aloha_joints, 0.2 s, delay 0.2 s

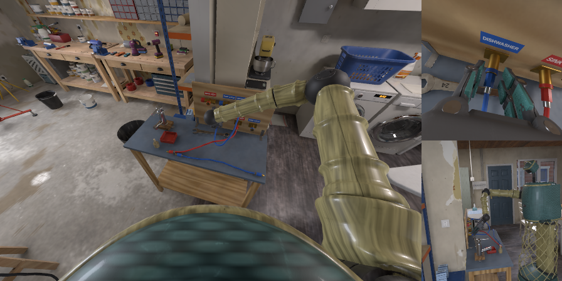R joints 100 21 54 97 -132 -66 -67, 876 -50 965, 65 -20 -73, -29 -96 0, 40. Torso joints 777. Head 0 49. Camera 129 -1 1623, 66 0 -75, 0 -100 0
[1.746, 0.362, 0.948, 1.698, -2.302, -1.148, -1.175, 0.35, 0.777, 0.002, 0.848]

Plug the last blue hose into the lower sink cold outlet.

[1.762, 0.365, 0.964, 1.744, -2.292, -1.208, -1.136, 0.46, 0.777, 0.004, 0.848]
